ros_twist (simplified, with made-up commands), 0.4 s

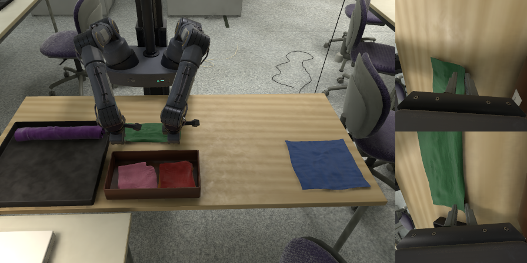R 540 -82 28, -46 0 -89, 89 -1 -46, 18. L 543 139 28, -45 0 -89, 89 -1 -45, 18. Base. Camera 1500 194 927, -74 3 -67, 3 100 1

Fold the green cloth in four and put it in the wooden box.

right_twist: {linear: {x: 0.025, y: -0.002, z: 0.028}, angular: {x: 0.00, y: 0.00, z: 0.00}}
right_gripper: {position: 0.018}
left_twist: {linear: {x: 0.025, y: 0.000, z: 0.028}, angular: {x: 0.00, y: 0.00, z: 0.00}}
left_gripper: {position: 0.018}
cmd_vel: {linear: {x: 0.000, y: 0.000}, angular: {z: 0.000}}
